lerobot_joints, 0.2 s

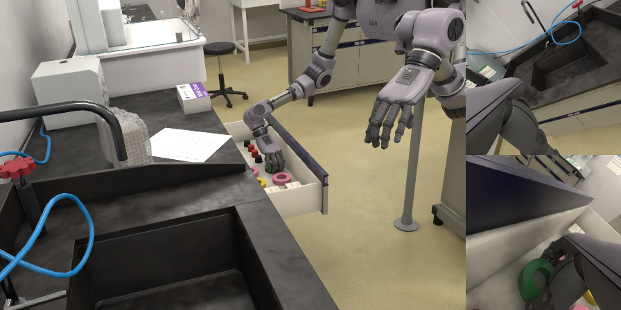R joints 2 19 76 56 -84 -101, 348 -317 584, 0 -1 -100, 0 100 -1, 65, tips 15 7 125, 24 87 125, 5 85 125, -14 81 122, -35 81 110. L joints 42 28 99 29 -103 4, 593 425 1050, 0 0 -100, -100 0 0, 96, tips 15 12 123, 26 -105 124, 5 -106 125, -16 -106 122, -40 -102 103. Torso joints 408. Base. Camera 1301 954 1437, -46 -77 -44, -83 55 -9
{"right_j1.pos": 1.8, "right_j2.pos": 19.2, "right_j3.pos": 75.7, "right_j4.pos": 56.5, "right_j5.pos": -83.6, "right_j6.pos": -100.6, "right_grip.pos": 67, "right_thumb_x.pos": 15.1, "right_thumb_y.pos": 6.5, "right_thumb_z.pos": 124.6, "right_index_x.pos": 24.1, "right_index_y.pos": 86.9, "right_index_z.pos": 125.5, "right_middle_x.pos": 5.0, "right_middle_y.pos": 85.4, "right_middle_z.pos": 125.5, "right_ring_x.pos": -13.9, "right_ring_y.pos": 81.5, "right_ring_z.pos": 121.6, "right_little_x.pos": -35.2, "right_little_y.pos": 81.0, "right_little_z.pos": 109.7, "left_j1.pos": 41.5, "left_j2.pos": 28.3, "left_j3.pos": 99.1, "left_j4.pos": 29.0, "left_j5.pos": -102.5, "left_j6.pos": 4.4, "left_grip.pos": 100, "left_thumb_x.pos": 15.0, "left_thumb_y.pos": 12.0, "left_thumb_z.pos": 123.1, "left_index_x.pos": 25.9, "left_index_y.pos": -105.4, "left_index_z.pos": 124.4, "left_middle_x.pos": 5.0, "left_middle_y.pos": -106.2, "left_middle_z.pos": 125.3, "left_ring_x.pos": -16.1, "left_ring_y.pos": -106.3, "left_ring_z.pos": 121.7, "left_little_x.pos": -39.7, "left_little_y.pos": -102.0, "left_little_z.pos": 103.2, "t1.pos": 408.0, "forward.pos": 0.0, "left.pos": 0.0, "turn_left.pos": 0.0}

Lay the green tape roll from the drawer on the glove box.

{"right_j1.pos": 0.2, "right_j2.pos": 20.5, "right_j3.pos": 80.9, "right_j4.pos": 57.4, "right_j5.pos": -85.3, "right_j6.pos": -97.4, "right_grip.pos": 52, "right_thumb_x.pos": 16.0, "right_thumb_y.pos": 20.1, "right_thumb_z.pos": 123.6, "right_index_x.pos": 23.1, "right_index_y.pos": 78.4, "right_index_z.pos": 125.5, "right_middle_x.pos": 5.0, "right_middle_y.pos": 78.3, "right_middle_z.pos": 124.4, "right_ring_x.pos": -13.9, "right_ring_y.pos": 80.0, "right_ring_z.pos": 121.6, "right_little_x.pos": -35.0, "right_little_y.pos": 81.1, "right_little_z.pos": 109.7, "left_j1.pos": 41.5, "left_j2.pos": 28.3, "left_j3.pos": 99.2, "left_j4.pos": 29.0, "left_j5.pos": -102.5, "left_j6.pos": 4.5, "left_grip.pos": 100, "left_thumb_x.pos": 15.0, "left_thumb_y.pos": 12.0, "left_thumb_z.pos": 123.1, "left_index_x.pos": 25.9, "left_index_y.pos": -105.4, "left_index_z.pos": 124.4, "left_middle_x.pos": 5.0, "left_middle_y.pos": -106.2, "left_middle_z.pos": 125.3, "left_ring_x.pos": -16.1, "left_ring_y.pos": -106.3, "left_ring_z.pos": 121.7, "left_little_x.pos": -39.7, "left_little_y.pos": -102.0, "left_little_z.pos": 103.2, "t1.pos": 408.0, "forward.pos": -0.1, "left.pos": -0.2, "turn_left.pos": 0.0}
